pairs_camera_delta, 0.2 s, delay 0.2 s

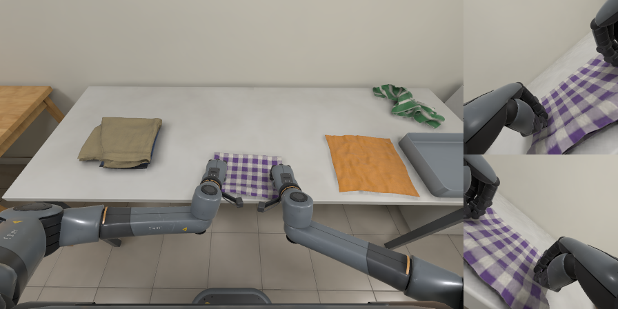R 154 92 734, 1 28 96, 0 -96 28, 0, tips 17 42 123, 24 53 124, 6 52 124, -13 52 121. L -37 76 744, 2 28 96, -8 96 -27, 0, tips 17 -41 123, 24 -52 125, 6 -51 125, -13 -52 121. Base. Head 0 52. Camera 1464, 0 -62 -78

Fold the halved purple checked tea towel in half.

R: position x=+0 y=+3 z=+3 thumb thumb_x=+1 thumb_y=+2 thumb_z=-1 index index_x=+0 index_y=-1 index_z=-1 middle middle_x=+0 middle_y=-1 middle_z=+0 ring ring_x=+0 ring_y=+0 ring_z=+0 | L: position x=+0 y=+2 z=+2 thumb thumb_x=+0 thumb_y=-3 thumb_z=-1 index index_x=+0 index_y=+3 index_z=-1 middle middle_x=+0 middle_y=+1 middle_z=+0 ring ring_x=+0 ring_y=+0 ring_z=+0 | base forward=+0 left=+0 turn_left=+0.0 | head pan=-0.1 tilt=+0.0
